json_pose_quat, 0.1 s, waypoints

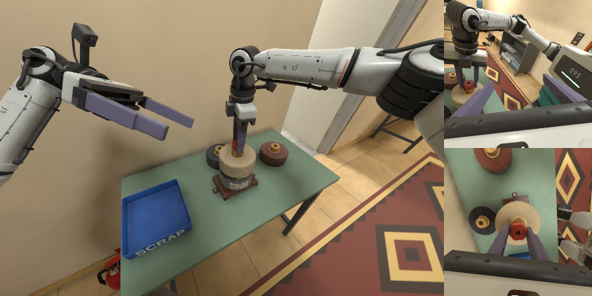R 547 -113 223, 0 0 -100, -100 -4 0, 43. L 411 50 402, -36 -88 -32, -88 20 43, 128. Base. Head -7 41. Camera 153 -10 558, 75 -9 -66, -12 -99 0
{"right": {"position": [0.547, -0.113, 0.223], "rotation": [0.002, 0.720, -0.694, 0.000], "gripper": 0.043}, "left": {"position": [0.411, 0.050, 0.402], "rotation": [0.547, 0.598, -0.550, 0.202], "gripper": 0.128}, "base": [0.000, 0.000, 0.000], "head": [-0.116, 0.715]}

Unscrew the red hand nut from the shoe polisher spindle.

{"right": {"position": [0.547, -0.113, 0.224], "rotation": [0.002, 0.918, -0.397, 0.001], "gripper": 0.033}, "left": {"position": [0.412, 0.049, 0.402]}, "head": [-0.119, 0.715]}
